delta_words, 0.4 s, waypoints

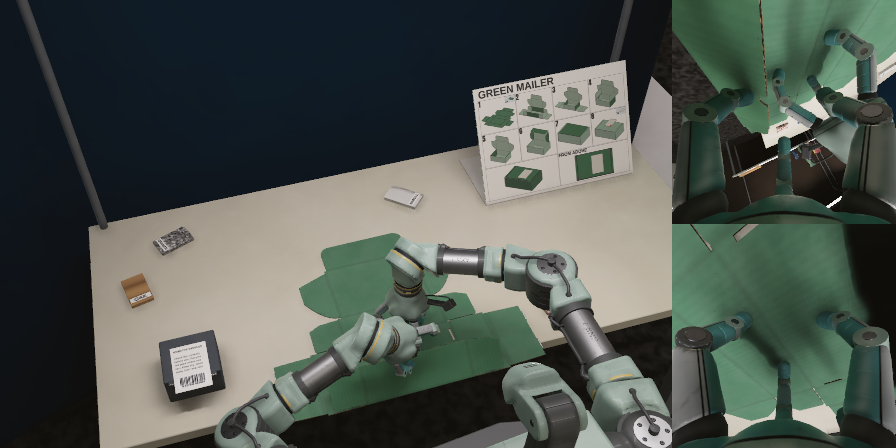R 94 1391 1053, -1 100 -1, -69 -1 -72, 81, tips 0 -48 147, 42 24 147, -42 24 146. L 99 1322 974, 38 76 52, -72 -11 69, 79, tips 0 49 147, 39 -23 147, -41 -24 147. Base. Camera 1409, -3 70 71, 100 4 0

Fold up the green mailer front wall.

R down 11 tipaway 0 open 1t500499500i494504501m498502500 L left 2 down 4 away 4 tipaway 0 open 4t500500500i507501500m500500500 B500500500
